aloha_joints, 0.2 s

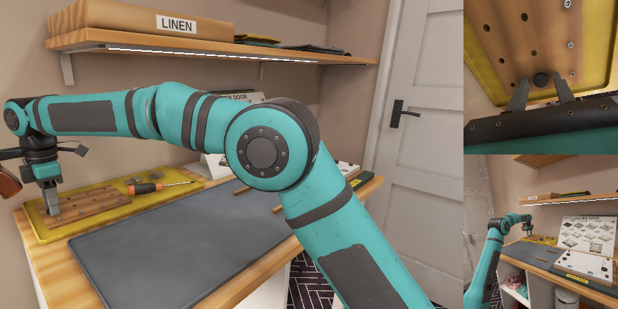R joints -56 33 63 0 85 -68, 572 751 26, 0 0 -100, -83 -55 0, 44. Base. Camera -92 430 352, 94 -18 -30, -19 -98 1
[-0.972, 0.568, 1.094, 0.000, 1.480, -1.182, 0.40, 0.000, 0.000, 0.000]

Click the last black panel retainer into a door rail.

[-0.974, 0.564, 1.101, -0.003, 1.471, -1.181, 0.03, 0.000, 0.000, 0.000]
